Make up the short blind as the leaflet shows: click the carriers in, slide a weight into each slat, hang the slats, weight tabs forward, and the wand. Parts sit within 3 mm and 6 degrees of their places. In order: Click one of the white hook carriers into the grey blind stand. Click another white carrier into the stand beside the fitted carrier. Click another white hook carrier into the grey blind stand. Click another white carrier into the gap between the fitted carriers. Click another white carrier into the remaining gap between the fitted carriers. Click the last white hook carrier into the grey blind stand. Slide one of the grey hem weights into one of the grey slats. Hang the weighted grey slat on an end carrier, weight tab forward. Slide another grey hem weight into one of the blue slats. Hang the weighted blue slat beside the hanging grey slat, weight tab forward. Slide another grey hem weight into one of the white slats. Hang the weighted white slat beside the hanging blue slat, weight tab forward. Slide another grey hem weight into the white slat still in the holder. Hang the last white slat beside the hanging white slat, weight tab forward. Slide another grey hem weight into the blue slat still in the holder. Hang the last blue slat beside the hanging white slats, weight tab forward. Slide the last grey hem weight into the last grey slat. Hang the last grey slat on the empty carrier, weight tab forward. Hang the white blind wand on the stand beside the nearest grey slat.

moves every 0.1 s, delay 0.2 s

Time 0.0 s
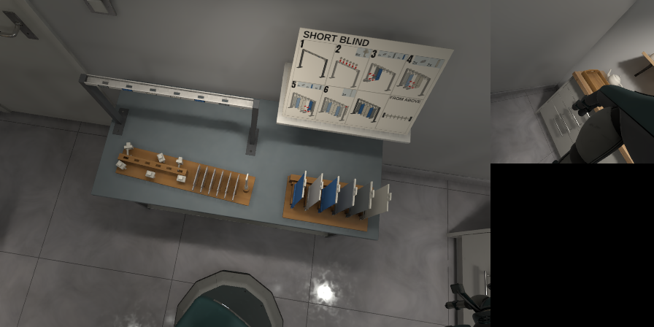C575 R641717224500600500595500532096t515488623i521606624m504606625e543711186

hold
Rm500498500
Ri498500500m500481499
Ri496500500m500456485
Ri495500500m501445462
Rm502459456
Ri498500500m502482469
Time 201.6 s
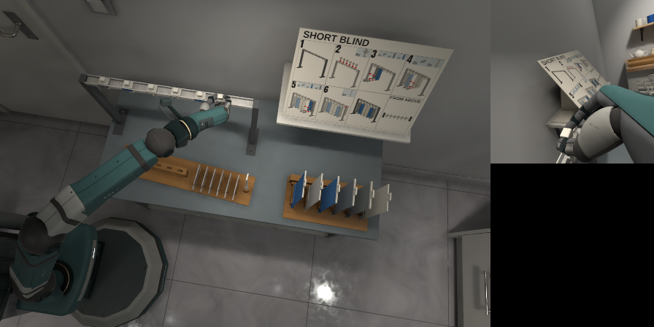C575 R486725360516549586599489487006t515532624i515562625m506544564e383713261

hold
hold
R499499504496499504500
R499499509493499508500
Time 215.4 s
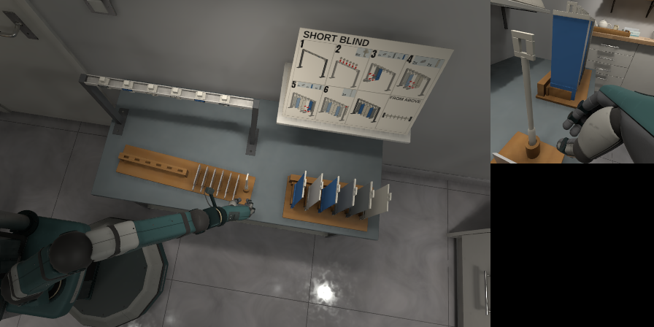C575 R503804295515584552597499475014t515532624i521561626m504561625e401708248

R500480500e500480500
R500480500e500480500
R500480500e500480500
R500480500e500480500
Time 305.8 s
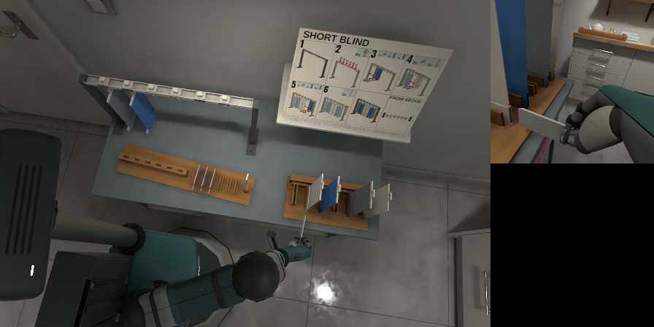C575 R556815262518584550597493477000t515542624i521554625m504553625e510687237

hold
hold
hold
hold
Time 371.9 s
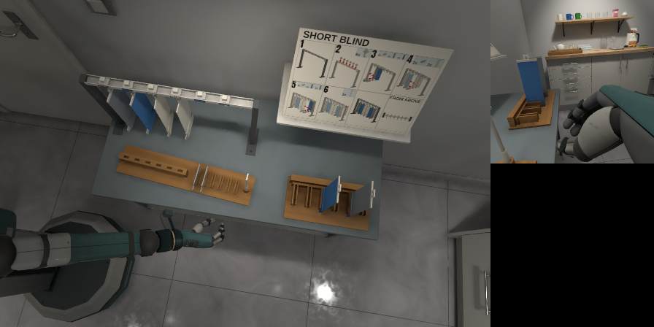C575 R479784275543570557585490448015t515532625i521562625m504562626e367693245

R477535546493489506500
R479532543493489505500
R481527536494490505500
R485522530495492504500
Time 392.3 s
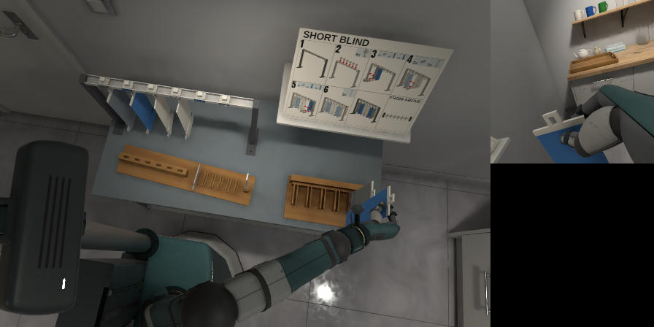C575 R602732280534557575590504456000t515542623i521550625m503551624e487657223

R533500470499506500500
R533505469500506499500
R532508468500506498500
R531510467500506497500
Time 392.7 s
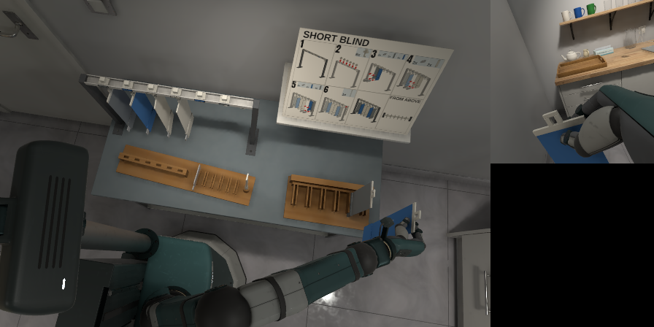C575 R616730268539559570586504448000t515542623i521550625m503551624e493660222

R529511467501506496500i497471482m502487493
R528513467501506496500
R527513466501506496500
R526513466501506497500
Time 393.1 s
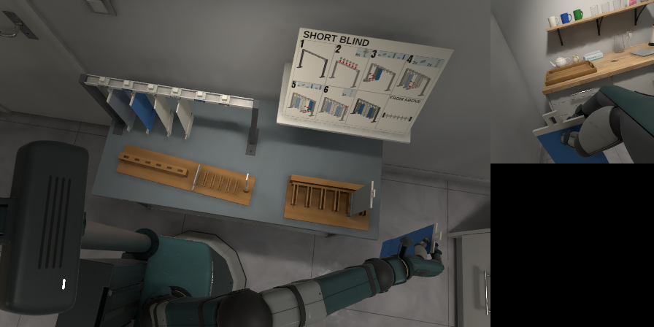C575 R630734255548557567581501441000t515542623i521550625m504551624e503665220

R526514465500506497500
R525514464500506496500
R523515464500506495500
R522516464501506495500
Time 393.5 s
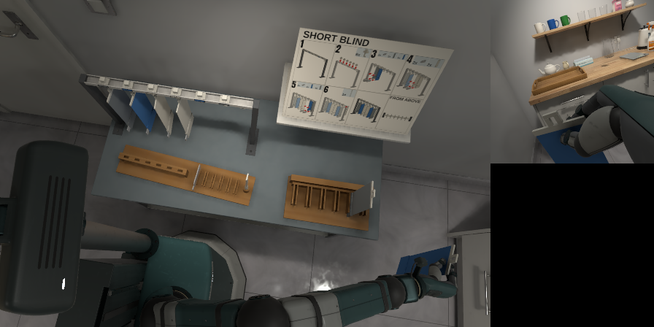C575 R642740241556554563576498435000t515542623i521550625m504552625e511672216

R521517465501505495500
R520518466500505495500
R518517467500505496500
R514514472500504496500
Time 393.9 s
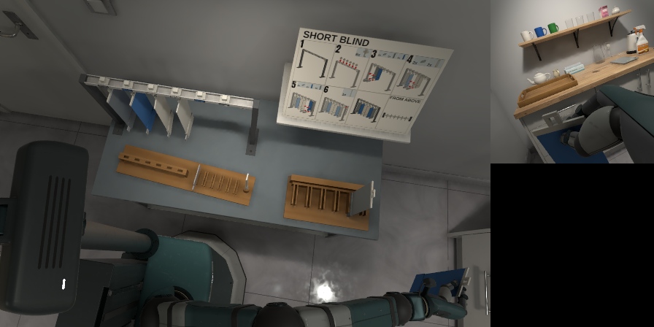C575 R653748225565549558569493428000t515542623i521550625m504552625e521684211

R510511478500503497500
R506506487500502498500
R502502494
hold
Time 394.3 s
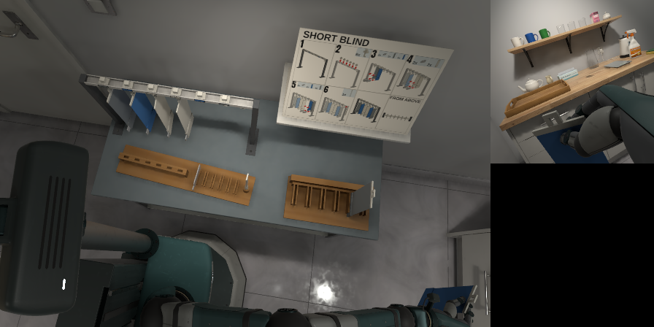C575 R658753216569546555566491425000t515542623i521550625m504552625e525689208

hold
R500500499
hold
hold
hold
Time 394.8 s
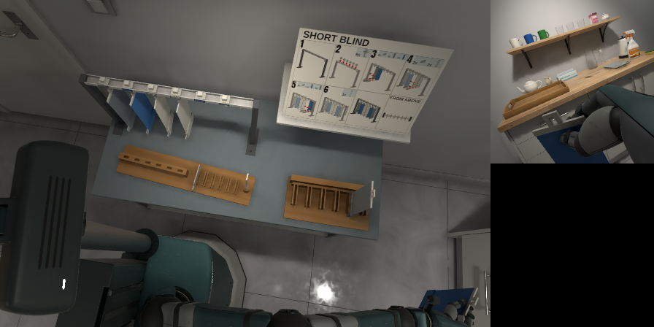C575 R658753215570546555565491425000t515542623i521550625m504552625e526690208

R500500499
Rt508538476i497470481m501486492
R500500500
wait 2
B500500495
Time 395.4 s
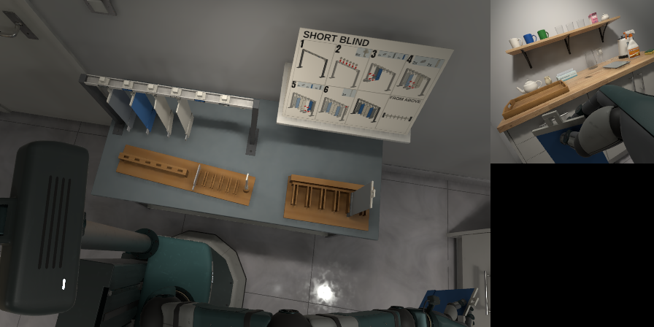C575 R658753215570546555565491425000t515542623i521550625m505552625e526690208

B500500490
B500500490
B499500496
B495500500
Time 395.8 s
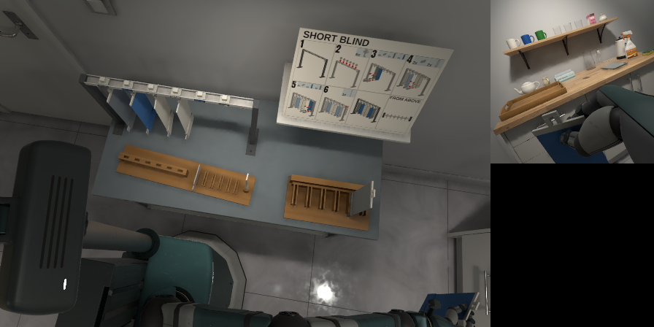C575 R659753211571546554564491424000t515542623i521550625m506552625e526690206

B488500500
B480500500
B473500500
B467500500
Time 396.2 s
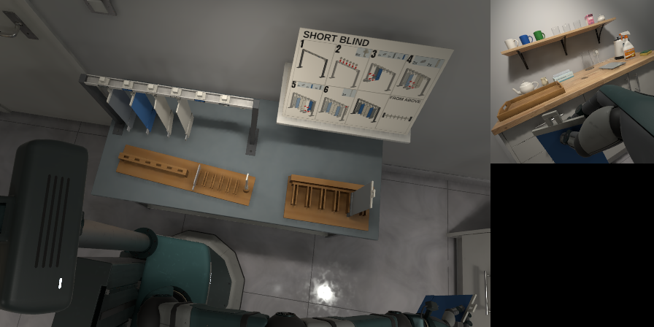C575 R655754211571546554564491424000t515542623i521550625m506552625e524690206

B461500500
B455500500
B450500500
B445500500
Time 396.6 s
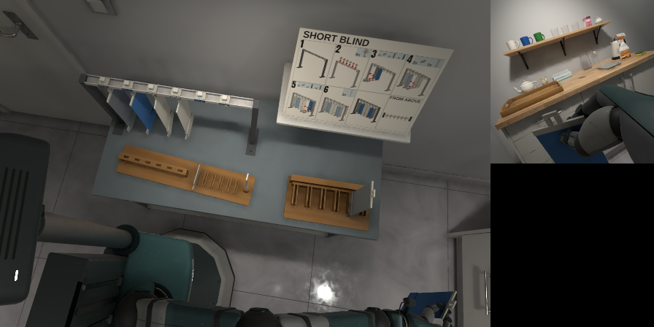C575 R641754213571546554564491424000t515542623i521550625m506552625e510690208

B441500499
B437500499
B434500499
B431500500
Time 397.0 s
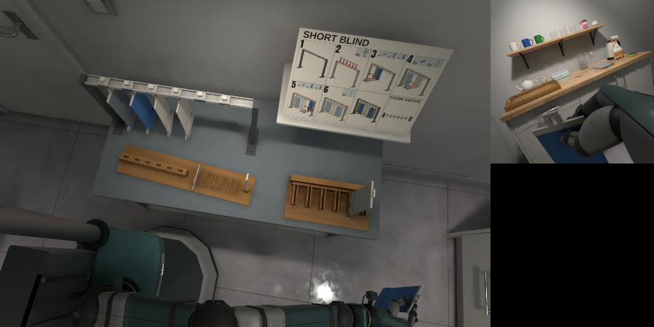C575 R617753217571546554564491424000t515542623i521550625m506552625e487690212

B429500500
B427500500
B426500499
B426500499
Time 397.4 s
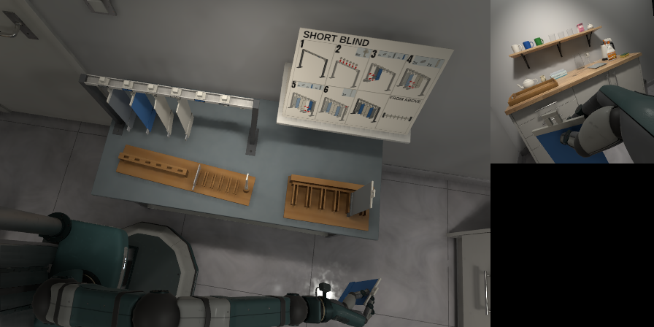C575 R583753223571546553564491423000t515542623i521550625m506552625e450690218

B427500499
B428500500
B429500500
Rt509538477 B432500500
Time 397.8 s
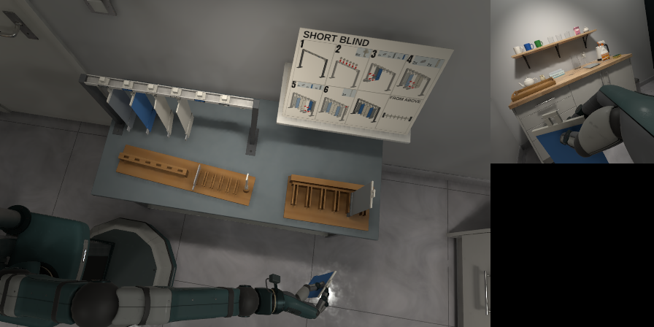C575 R556753227571546553563491423000t515542623i521550625m506552625e427690222

B435500499
B438500499
B442500500
B447500500
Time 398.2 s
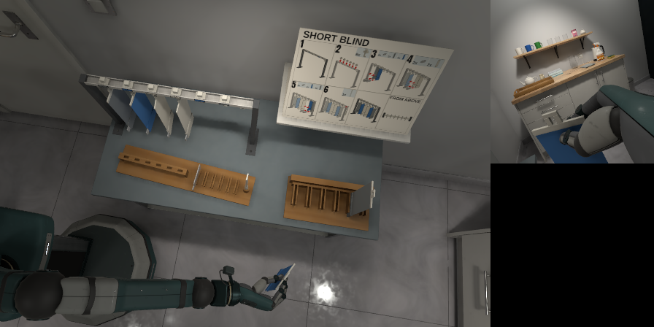C575 R527753231571546553563491423000t516541623i521550625m506551625e398690227

B452500500
B458500500
B463500500
B470500499
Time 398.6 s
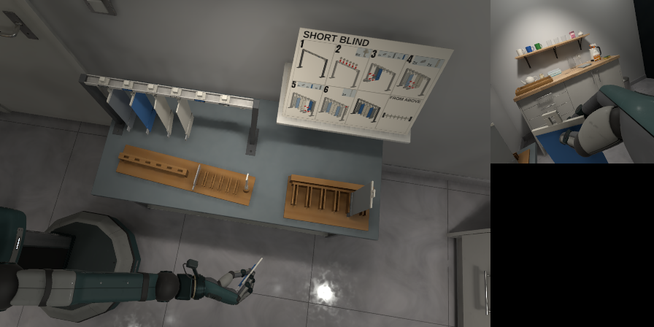C575 R505753235571546553563490423000t516541623i521550625m506551625e375690230

B476500499
B483500500
B489500500
B496500502
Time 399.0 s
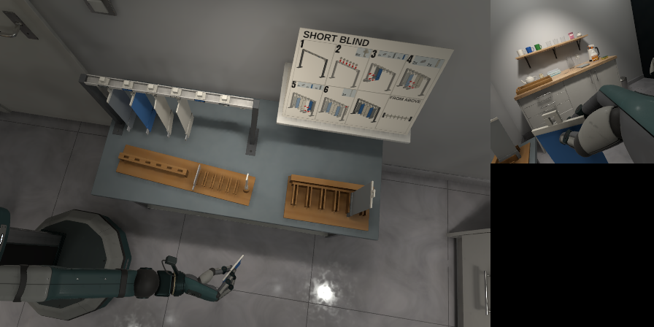C575 R493753237571546553563490423000t516541623i521550625m506551625e361690233

B500500509
B501500523
R500500501 B500500539
R499499502 B500500552
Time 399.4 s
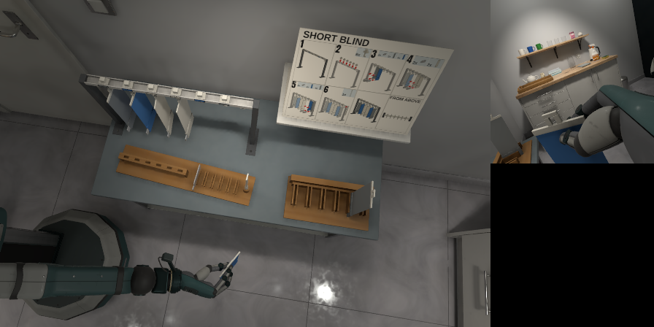C575 R492753243570546555565491425000t516541623i521550625m506551625e359690236

R500499502 B500500562
B500500569
B500500572
B500500572
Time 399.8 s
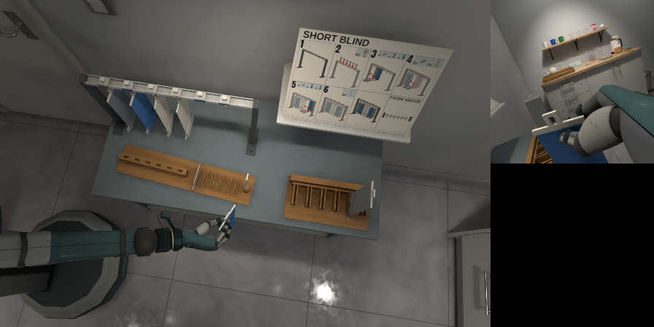C575 R487753283559546567578491438000t516541623i521550625m506551625e358690252

B500500567
B500500561
B500500550
B500500538
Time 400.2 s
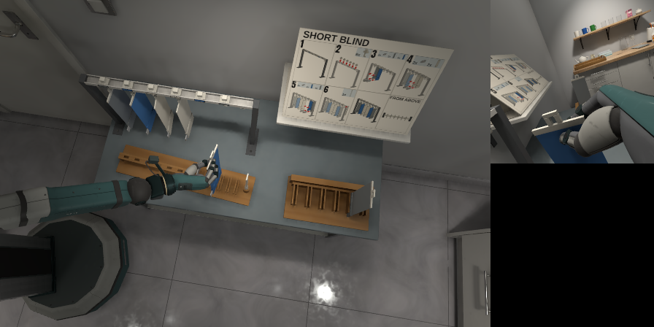C575 R474753326544546577589491455000t516541623i521550625m506551625e354690269

R500500499 B500500523
R500500498
R501500498
hold
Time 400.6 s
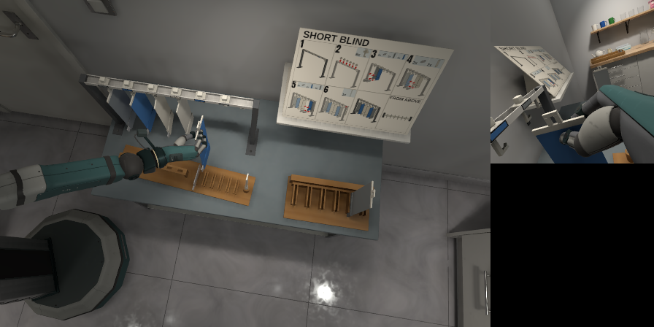C575 R466753341538546580592491462000t516541623i521550625m506551625e351690275

hold
hold
R503503507502500500500
R507507515503499499500
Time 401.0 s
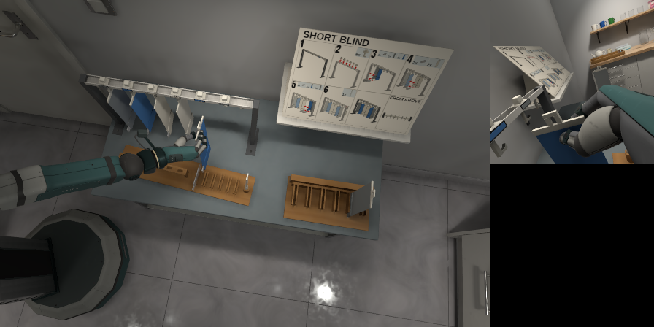C575 R467753340538546580592491462000t516541623i521550625m506551625e351691275

R510511524505499498500
R510511529506498498500
R508510529506498499500
R505509526505498499500
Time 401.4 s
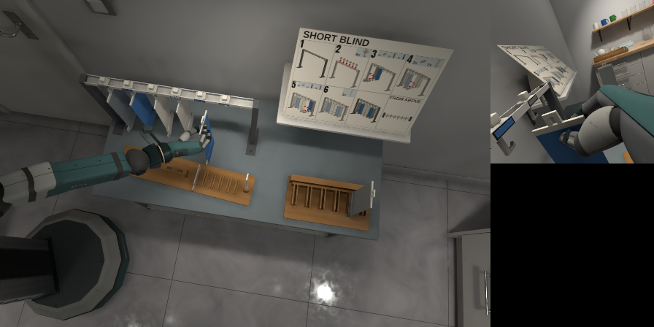C575 R470757350538540584592491463000t516541623i521550625m506551625e354700279

R502507520504498499500
R500504514
R500501507
R500500501501500500500
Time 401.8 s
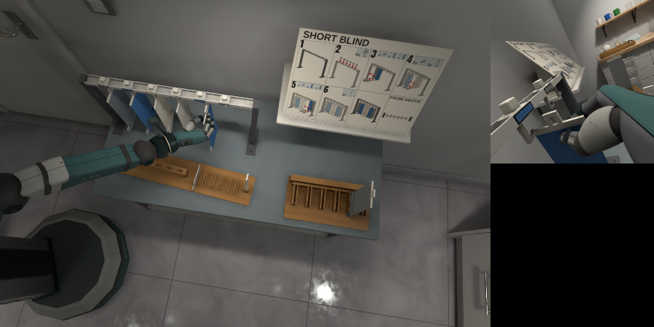C575 R471760359536535587593493464000t516541623i521550625m506551625e356708283

hold
hold
hold
hold
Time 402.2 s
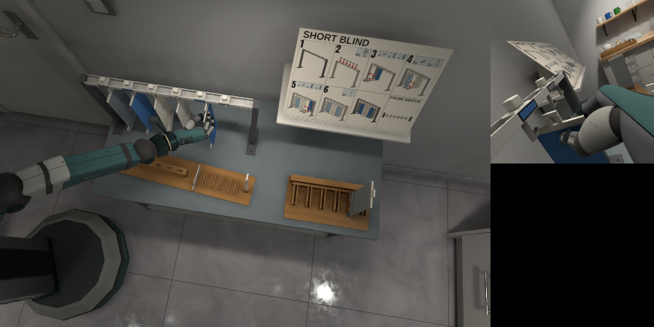C575 R471760360536534587593493464000t516541623i521550625m506551625e356710284

hold
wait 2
R500500506500499501500
R499500512
R499500514500499502500
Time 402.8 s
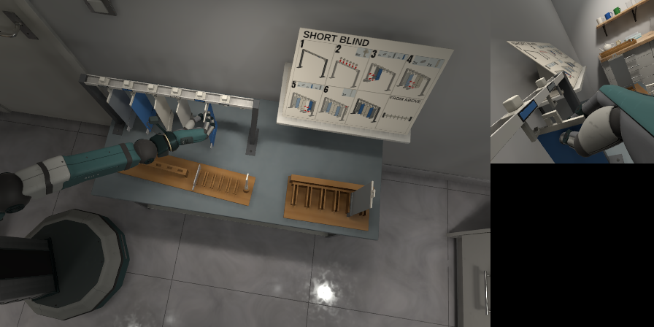C575 R471760360536534587593493464000t516541623i521550625m506551625e356710284

R499500512500499502500
R498500508
R496499504501499500500
R494499501
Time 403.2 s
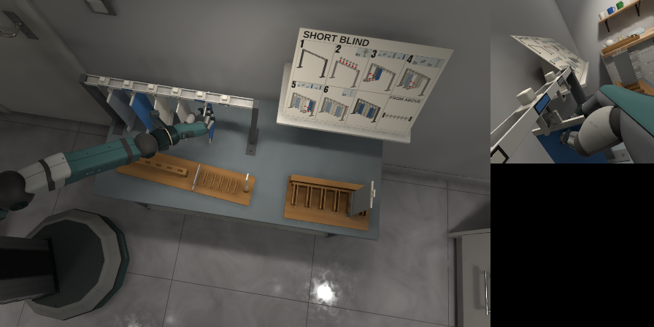C575 R471760366533535588594496466000t516541623i521550625m506551625e356713286

R494499500
R495501501
R496503501
R498504500
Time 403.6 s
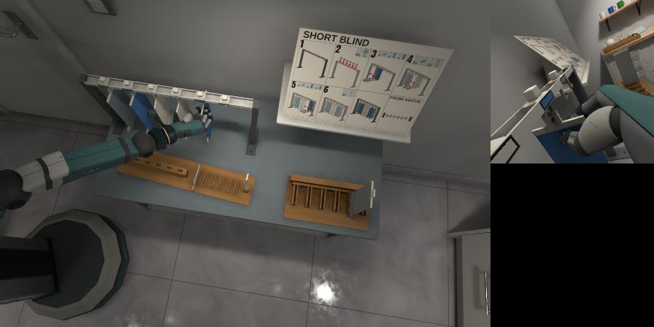C575 R469760366533534588594496467000t516541623i521550625m506551625e355711286

R499504500
hold
hold
R500500500
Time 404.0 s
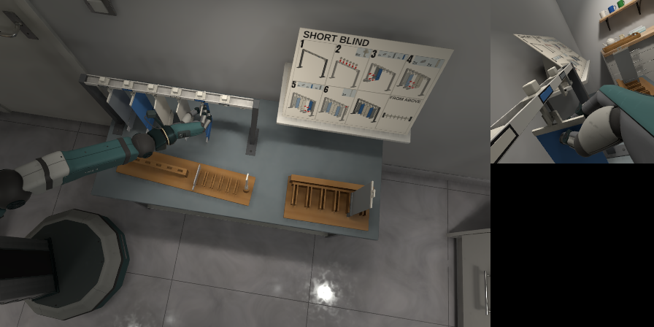C575 R468762366532534588594496467000t516541623i521550625m506551625e355711286

hold
Rt507529485i497476487m499489494
Rt502511496i499492496m500496498
Rt500499500i500501500m501501500
Rt500497500i500503500m503503500
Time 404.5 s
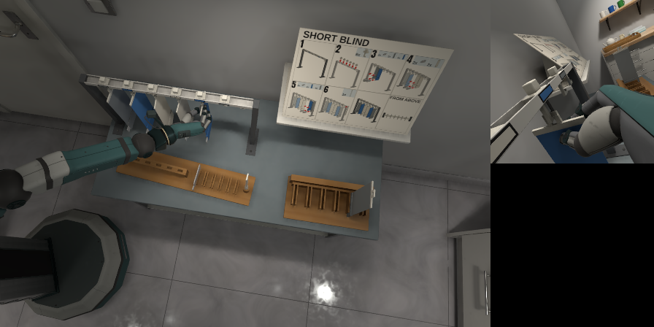C575 R468762366532534588594496467000t515540623i521550625m503551625e355711286

Rt500496500i500505500m501505500
Rt500492500i500510499m500510500
Ri500509500m499508501
Rt500496501
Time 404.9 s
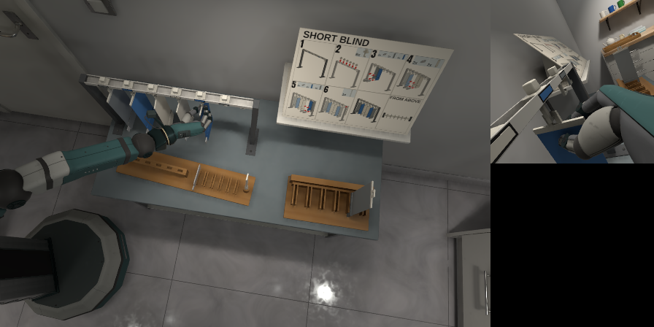C575 R468762366532534588594496467003t515537624i521554625m506555625e355712286

R499500498i500502501
R498498490500501500500
R496496480500502500500
R495494474500503500500
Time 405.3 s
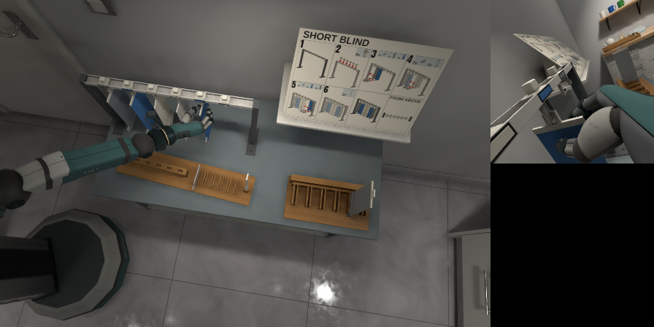C575 R467762365533534588594496466016t515531625i521562625m505562625e355710286

R495494473500503500500
R496496477499502500500
R497497482499502500500
R498498490
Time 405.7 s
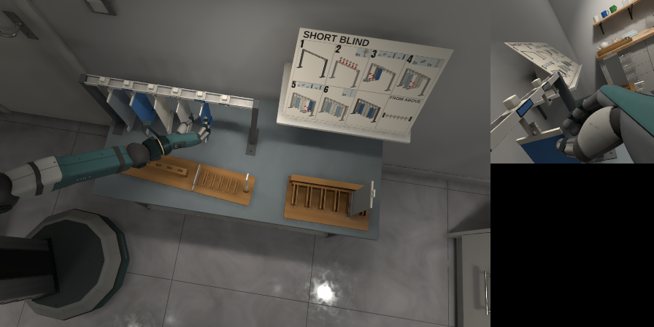C575 R466759353536535587593495463016t515531625i521562626m505562625e353700281

hold
R500500500
hold
hold
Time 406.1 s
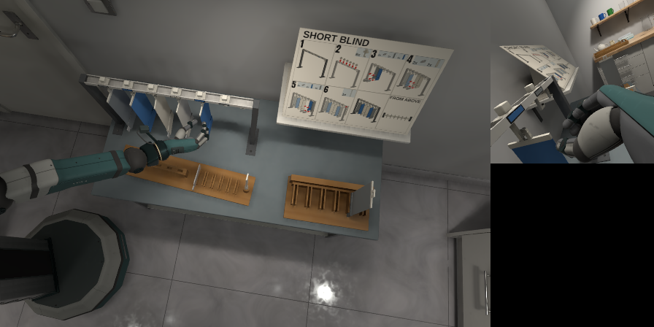C575 R465759351537535586592495462016t515531625i521562626m505562625e353698280

hold
hold
B500500498
B500500488
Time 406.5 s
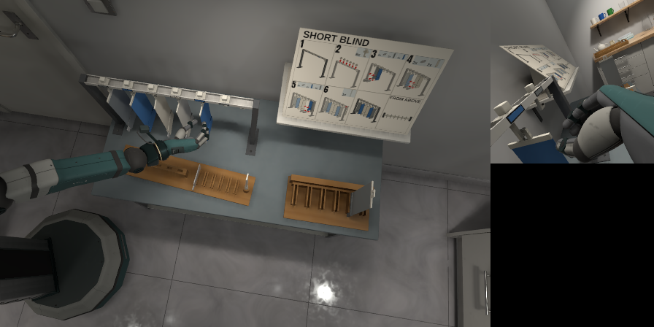C575 R465759351537535586592495462016t515531625i521562626m505562625e353698280

B500500473
R501500498 B500500457
R501500498 B500500445
R501500498 B500500436
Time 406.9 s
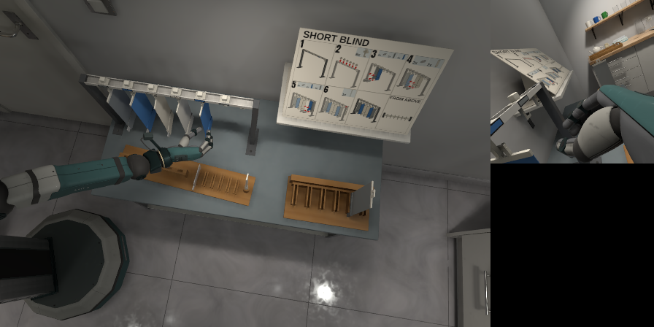C575 R473759337543535583589495455016t515531625i521562626m505562625e356698274

B500500431
B500500427
B500500427
B500500431
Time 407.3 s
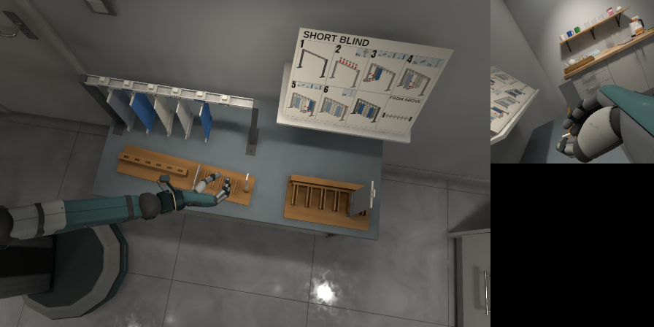C575 R487759299557535574580495440016t515531625i521562626m505562625e360698261

B500500438
B500500448
B500500461
R499499501 B500500475
